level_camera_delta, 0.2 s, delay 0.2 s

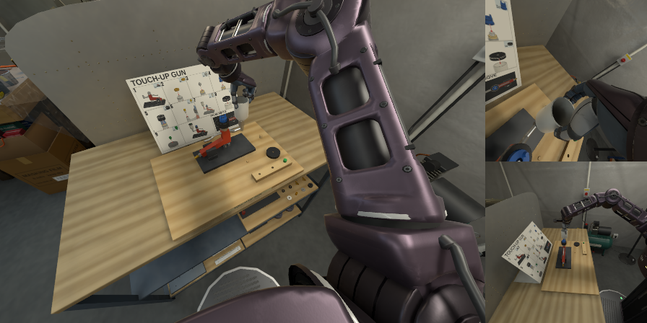R -2 298 514, 0 100 0, 77 1 64, 43, tips 7 11 104, 20 67 105, 5 66 105, -8 33 50, -17 33 45. Base. Camera 1380, 0 77 64, 100 0 0

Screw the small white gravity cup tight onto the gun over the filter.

R497499502500501500509t497495500i501505500m500507500r500500501l500500501 B500500500
